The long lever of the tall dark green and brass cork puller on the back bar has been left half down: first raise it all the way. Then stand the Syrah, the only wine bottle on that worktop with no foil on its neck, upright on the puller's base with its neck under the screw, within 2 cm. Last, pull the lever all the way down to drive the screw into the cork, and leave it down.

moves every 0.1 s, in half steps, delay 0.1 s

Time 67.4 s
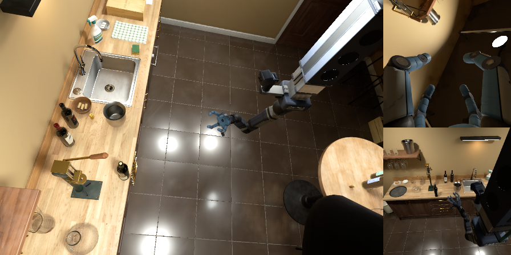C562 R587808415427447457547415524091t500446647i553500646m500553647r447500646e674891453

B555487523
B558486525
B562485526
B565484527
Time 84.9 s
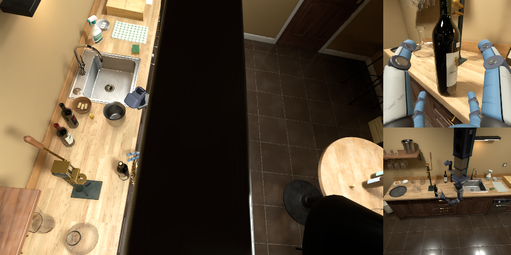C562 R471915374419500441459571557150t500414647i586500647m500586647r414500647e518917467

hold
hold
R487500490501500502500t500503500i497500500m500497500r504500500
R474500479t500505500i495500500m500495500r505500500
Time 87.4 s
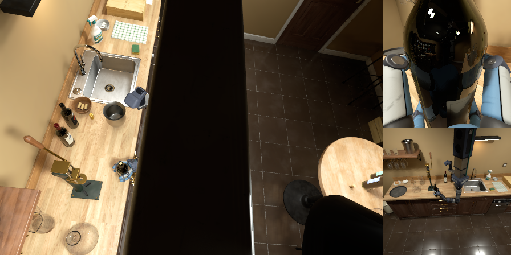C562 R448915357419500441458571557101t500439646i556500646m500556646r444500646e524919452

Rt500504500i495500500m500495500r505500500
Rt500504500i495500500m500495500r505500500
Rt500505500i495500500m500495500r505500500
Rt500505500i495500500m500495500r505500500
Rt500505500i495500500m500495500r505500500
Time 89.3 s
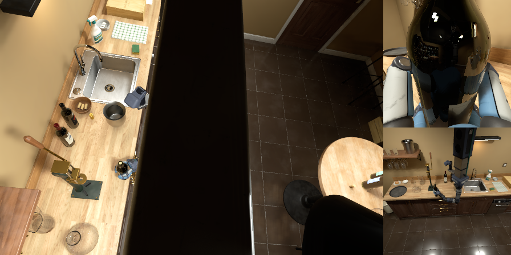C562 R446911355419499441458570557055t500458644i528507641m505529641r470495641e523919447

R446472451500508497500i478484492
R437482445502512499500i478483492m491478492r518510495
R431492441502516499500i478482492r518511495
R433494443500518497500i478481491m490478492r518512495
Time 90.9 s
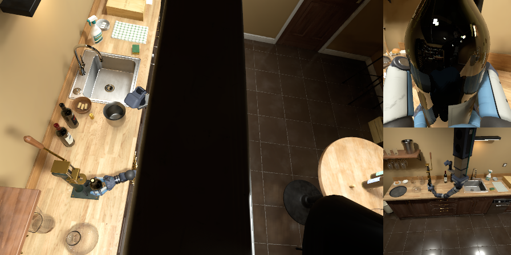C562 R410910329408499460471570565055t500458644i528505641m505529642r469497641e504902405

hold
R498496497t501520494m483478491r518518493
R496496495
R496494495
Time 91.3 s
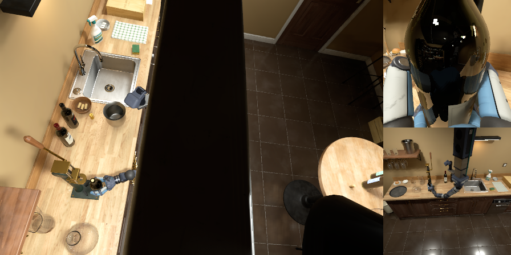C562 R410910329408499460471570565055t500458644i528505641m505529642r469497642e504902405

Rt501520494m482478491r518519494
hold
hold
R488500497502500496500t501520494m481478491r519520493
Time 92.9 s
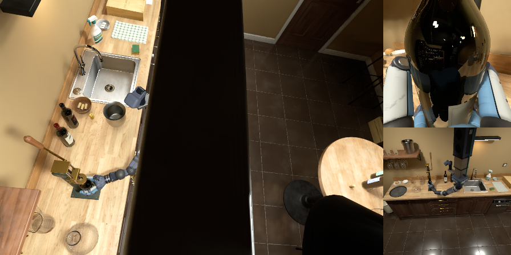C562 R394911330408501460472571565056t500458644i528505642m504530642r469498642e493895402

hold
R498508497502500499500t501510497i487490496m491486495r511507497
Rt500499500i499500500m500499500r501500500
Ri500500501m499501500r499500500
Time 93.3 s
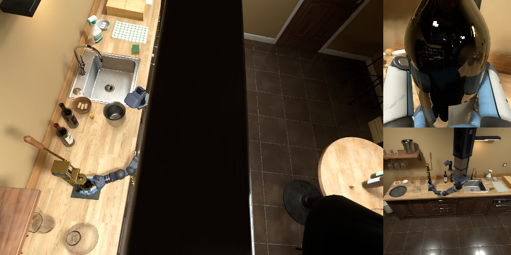C562 R394911330408500460472571565056t500457644i529506642m505529642r469496642e493895402

Ri500499500
Rt500501500m497500500r499502500
Rt500499500i499498499m497500500r499502500
Rt500496500i503497500m497505501r494503501
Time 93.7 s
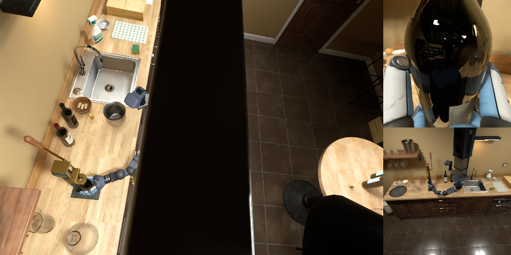C562 R394911330408501460472571565061t500455644i532507642m507532642r467496642e493895402

Rt500490502i516496503m496517503r484504503
Rt500484502i526495504m495526503r476505504
Rt500485502i531494503m494530502r472504503
Rt500489501i530494500m494529499r480502501
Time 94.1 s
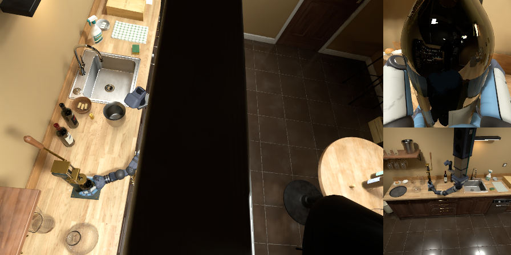C562 R394912329408501460473571565094t500442646i551503646m502551646r448500646e493895401

Rt500491500i518497499m498514500r490500500
Rt500491500i506500500m501505500r494499500
Rt500488500i502501501m502502501r493499500
Rt500489500i504501501m501505501r491499500
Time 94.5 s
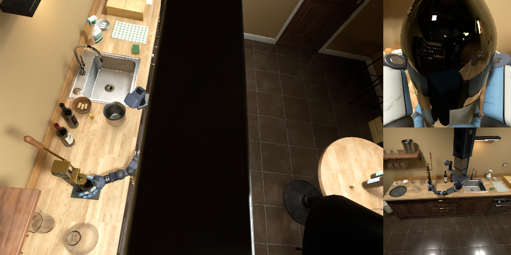C562 R394912329408501460473571565126t500429647i572499646m499571646r432501647e493895401

Rt500492501i507501501m500508501r490500500
Rt500494500m500507500r492500500
Rt500498500i503500500
Rt500500499
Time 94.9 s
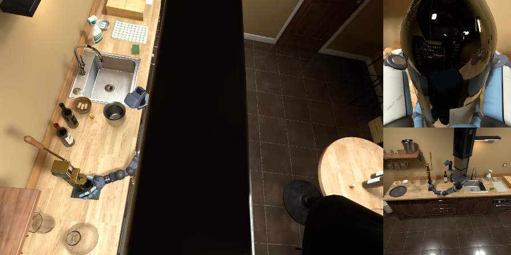C562 R394912330408501460473571565146t500417647i579500647m500579647r420500647e493895401

Rt500502500
R507500502t500502500
R519500508
R536500515
R550498523
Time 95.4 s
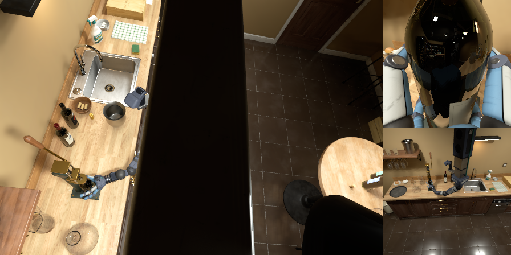C562 R397912331408502460473571565144t500420647i579500647m500580647r420500647e496899404

R559498526
R563500528
R562500526
R554500525
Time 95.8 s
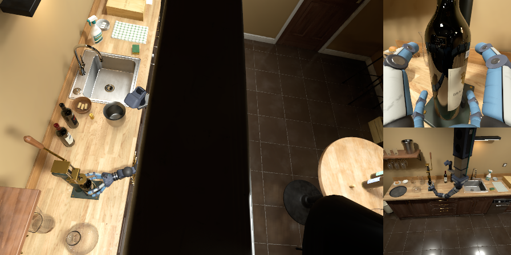C562 R409912336408502460473571566144t500420647i579500647m500580647r420500647e506908413

R538498517
hold
hold
hold
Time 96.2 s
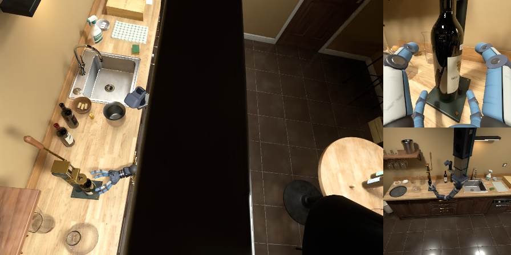C562 R416912339408502460473571565144t500420647i579500647m500580647r420500647e509910416

R508486501501498502500t500503500i497500500m500496500r504500500
R517472502504496505500t500507500i493500500m500493500r507500500
R524458505503494508500t500509500i491500500m500490500r510500500
R528446507502492509500t500510500i490500500m500490500r510500500
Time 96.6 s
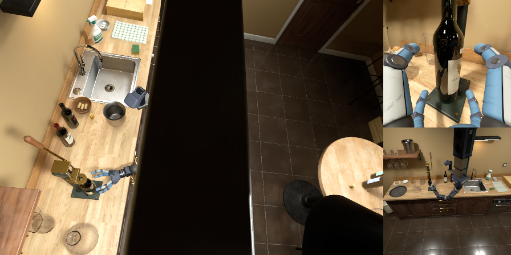C562 R418908339409500458470569566133t500425647i574500647m500574647r425500647e511911419

R529432506503488510500t500507500i489500500m500489500r511500500
R531420505503486510500t500506500i489500500m500489500r511500500
R531408502501486512500t500505500i489500500m500489500r511500500
R532404496500486513500t500506500i490500500m500495500r510500500
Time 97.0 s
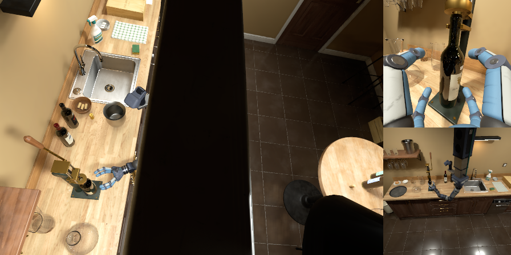C562 R425892340413495451460565564111t500435647i561500647m500561647r438500647e513913423

R531400495497484512500t500507500i495500500m500495500r505500500
R528398494495484514500t500508500i496500500m500496500r504500500
R525398496496484515500t500499500i495500500m500495500r505500500
R524398495496484515500t500508499i481500497m500482498r519500497
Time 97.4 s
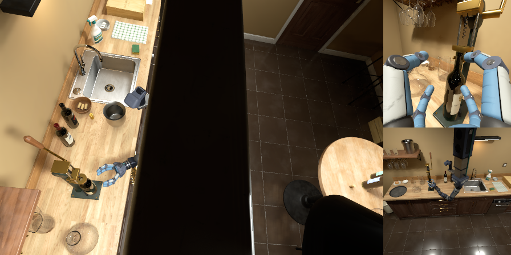C562 R432871339420486441447562558096t500443647i554500647m500555647r446500647e512913422

R524398495499486516500t500499500i500500499m500499500r500499500
R522396493499486518500t500503499i505500500r495500500
R521396494499486518500t500503500i508500501m500506501r493500501
R520398497502488519500t500502500i504500501m500503500r496500500
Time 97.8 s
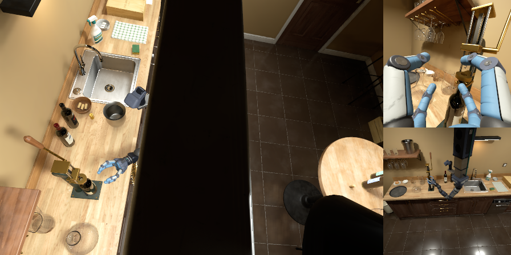C562 R437848338429476433434555551090t500445646i551500646m500551647r449500646e507909416

R518396497503490520500
R515396496504490522500
R509394498507492522500m500501500
R502394499510496523500
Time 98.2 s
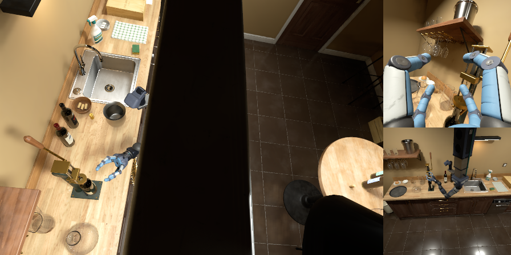C562 R441826337439468428423543547090t500447647i553500647m500553646r447500646e498902407

R493394500514500525500
R482396503516504525500
R470398507519508526500
R462402509522512523500
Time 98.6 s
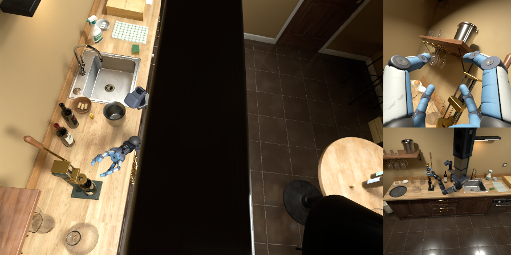C562 R438803337443465425418523552090t500447647i553500647m500553647r447500646e483887399

R451408511523516520500
R444414515523518518500
R436420521525520516500
R431424524526522515500
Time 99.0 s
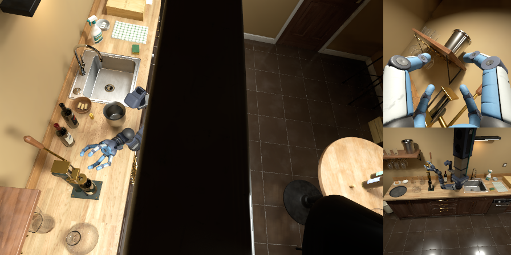C562 R427784340439469427423501564090t500447647i553500647m500553647r447500646e467866397

R426430525527522513500
R425436526528520511500
R421444531530520507500
R419450532532518506500
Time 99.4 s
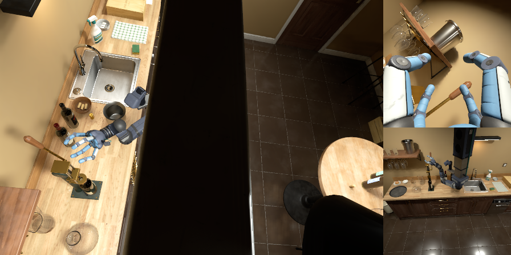C562 R410769346430478432435479574090t500447647i553500647m500553647r447500646e455844403

R419462532532514503500
R418474531534512502500
R421488528534508499500
R429502525533504498500
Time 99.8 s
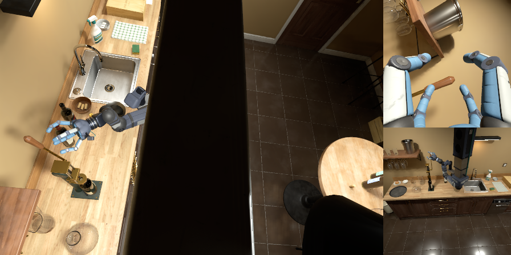C562 R393762354423492437445459573091t500447647i553500647m500553647r447500646e448824414

R438518524530500493500
R448528517526496491500
R457532512521492492500
R467534509518492491500
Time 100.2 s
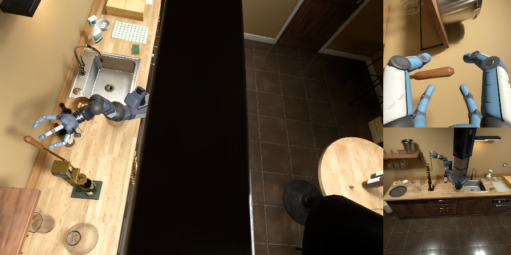C562 R380766358423508436442448563091t500447647i553500647m500553647r447500646e447813423

R476532508514492492500
R485526506510494493500
R491516504
hold
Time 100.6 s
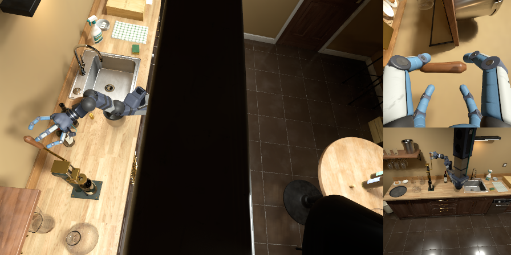C562 R376773360427518434437445555091t500447647i553500647m500553647r447500646e446809427

R498502501502500499500
R500500500
hold
hold
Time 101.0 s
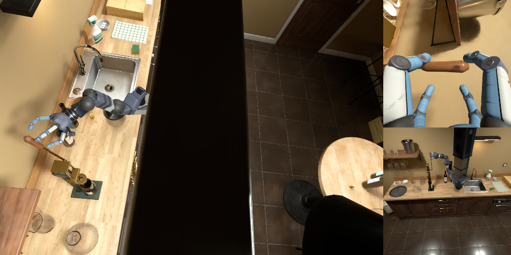C562 R375773360427519434436445554091t500447647i553500647m500553647r447500646e446809427

hold
R501500502
hold
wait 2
R488504491t500504500i497500500m500496500r504500500
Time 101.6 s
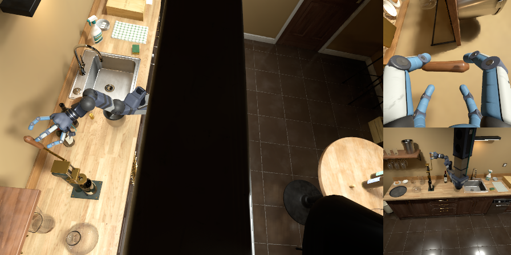C562 R375773360427519434436445554091t500447647i553500647m500553647r447500646e446809427

R478508481498498501500t500507500i493500500m500493500r507500500
R473510473t500510500i490500500m500490500r510500500
R470510470t500511500i489500500m500489500r511500500
R471508471t500511500i488500500m500488500r512500500
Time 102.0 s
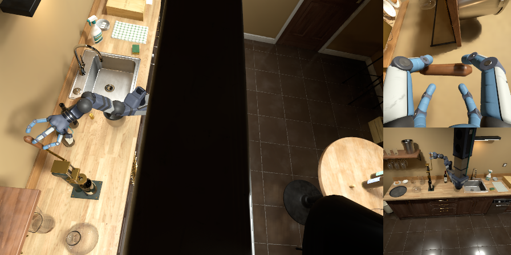C562 R371775356428519433436445554075t500455647i546500647m500545647r455500646e447809424

R475506476t500511500i488500500m500488500r512500500
R480504480t500511500i488500500m500488500r511500500
R484504485t500511500i488500500m500488500r511500500
Rt500511500i488500500m500488500r512500500
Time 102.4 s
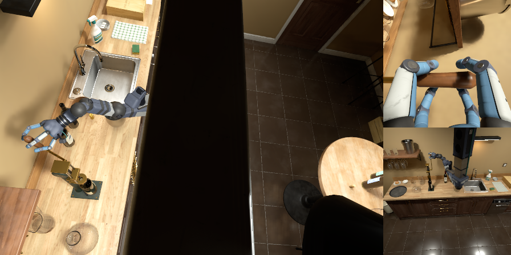C562 R366776351428519433436445554046t500469647i532500647m500531647r468500646e449808421

Rt500511500i488500500m500488500r512500500
Rt500511500i488500500m500488500r512500500
Rt500505500i493500500m500494500r505500500
Rt500499499i495500499m500495499r505500499
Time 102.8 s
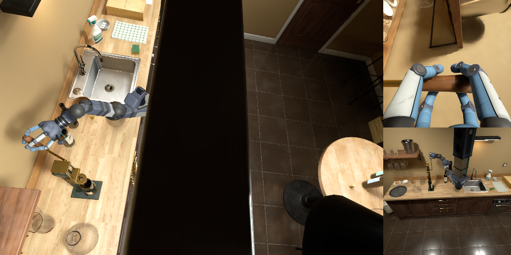C562 R365777350428518433436445554020t500482647i518500648m500518647r482500647e449808420

R498500501t500505497i493500496m500494496r506500497
Rt500511495i486500492m500486493r513500493
Rt500513494i485500491m500486492r514500492
Rt500512494i487501492m500487492r513500492
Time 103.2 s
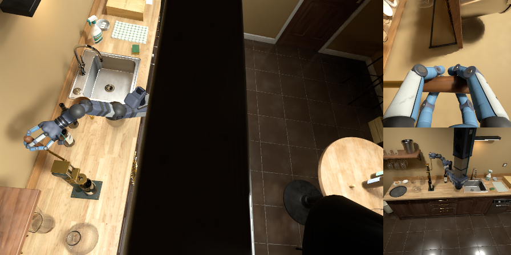C562 R365777350428518433436445554007t500486645i509499643m500509643r491500643e449808420

R501498504501500502500t500511494i488502493m500486491r513501492
R508496504502498506500t500513493i487502493m500484490r515501491
R521492504501498512500t500514492i485503491m500481488r517501489
R535490504500500517500i484503490m501480486r518501487
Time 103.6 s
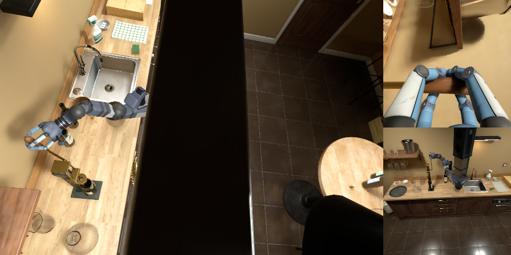C562 R366776350428517433437443553004t500488644i507499642m499508642r493499642e448812419

R547488503501498522500t500515491r519501487
R558490501502498526500t500514492i485503491m501480487r518501488
R568492501502498533500i486503492
R578498502502496536500
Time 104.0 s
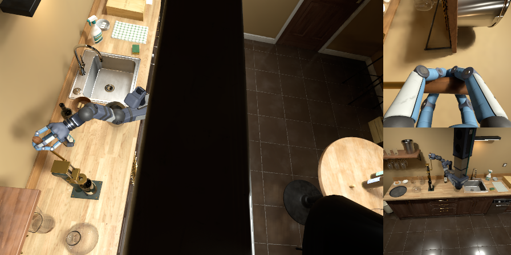C562 R377774349426505433447433553003t500489644i507499642m500508642r493499641e447827415

R583502501503496538500i487504492
R583510501504498539500t500513493i487504493m500481488r517501489
R583516501504498539500i488504493
R583522501504496539500t500512493i489504494m500482488r516501489
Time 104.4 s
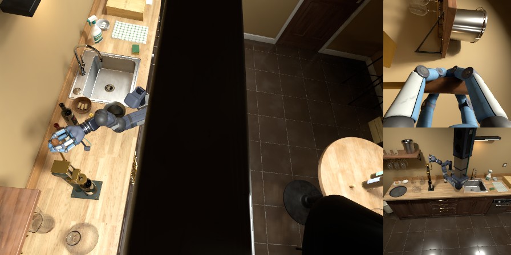C562 R394774348429486431467421551003t500489644i507499643m500508642r493499641e450845410

R581528502504496539500t500511494i490504495m500483489r515501490
R578534502504498539500t500510495i492505496m500484490r514501491
R576540501504498539500i493505496m500485490r513501491
R574546502504498539500t500509495i494505497m500486491r512501492
